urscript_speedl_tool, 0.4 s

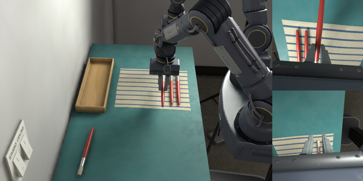R 175 801 1381, 0 100 0, 100 0 -6, 22. L 117 856 1128, 0 100 0, -100 0 7, 13. Base. Camera 1783, 1 61 79, 100 -1 0

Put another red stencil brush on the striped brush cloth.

speedl(in_tool([0.001, 0.000, 0.000, 0.00, 0.00, 0.00]), a=5) # right
rq_move(203) # right
speedl(in_tool([-0.170, -0.023, 0.055, -0.01, -0.01, -0.02]), a=5) # left
rq_move(255) # left
set_base([0.000, 0.000, 0.000])
